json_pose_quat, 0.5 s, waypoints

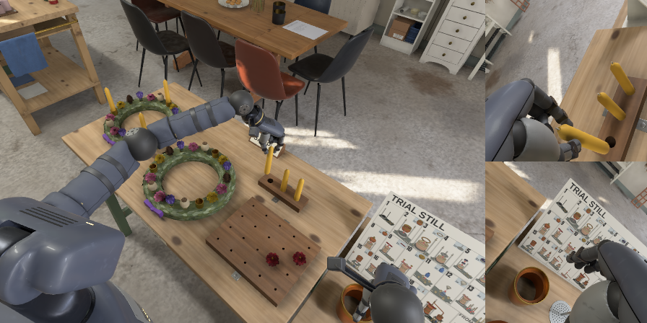R 470 -364 215, 0 0 -100, 100 0 0, 96, tips 15 -12 123, 21 106 124, 4 106 125, -13 107 122, -28 104 102. L 724 88 158, 1 0 -100, -78 63 -1, 5, tips 15 -32 124, 15 -61 125, 7 -44 67, -10 -40 59, -21 -40 54. Base. Camera 105 -287 869, 53 42 -73, 65 -76 4
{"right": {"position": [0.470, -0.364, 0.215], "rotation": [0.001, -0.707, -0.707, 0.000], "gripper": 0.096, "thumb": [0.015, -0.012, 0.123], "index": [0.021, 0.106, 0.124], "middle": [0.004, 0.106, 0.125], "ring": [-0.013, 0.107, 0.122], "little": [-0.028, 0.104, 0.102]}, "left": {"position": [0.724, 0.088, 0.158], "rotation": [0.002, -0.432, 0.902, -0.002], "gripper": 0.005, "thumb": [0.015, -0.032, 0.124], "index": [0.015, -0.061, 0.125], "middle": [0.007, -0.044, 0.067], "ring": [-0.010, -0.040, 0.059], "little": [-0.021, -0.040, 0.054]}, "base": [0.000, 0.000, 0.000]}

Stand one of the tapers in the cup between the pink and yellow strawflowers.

{"right": {"position": [0.469, -0.364, 0.216], "rotation": [0.001, -0.707, -0.707, 0.001]}, "left": {"position": [0.650, 0.186, 0.181], "rotation": [0.000, -0.432, 0.902, -0.002], "gripper": 0.000, "thumb": [0.016, -0.041, 0.122], "index": [0.017, -0.053, 0.123], "middle": [0.007, -0.044, 0.064], "ring": [-0.010, -0.041, 0.056], "little": [-0.021, -0.042, 0.052]}}
